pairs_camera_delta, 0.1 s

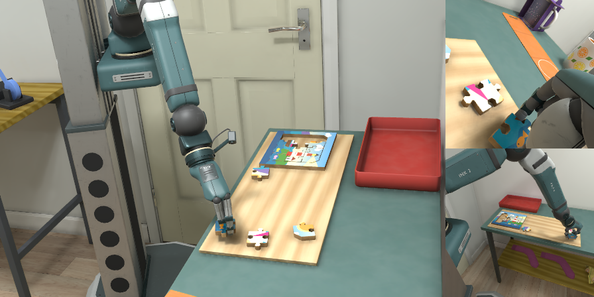R 10 160 1219, 24 89 38, 19 35 -92, 27, tips 15 17 125, 15 74 126, 6 44 71. Camera 699, -10 -90 -42

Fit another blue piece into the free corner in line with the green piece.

position x=+24 y=-30 z=+27 rotation rx=-6.1 ry=-1.3 rz=-3.0 grip=-14 thumb thumb_x=+0 thumb_y=+4 thumb_z=+0 index index_x=+0 index_y=-4 index_z=+0 middle middle_x=+0 middle_y=+0 middle_z=+0
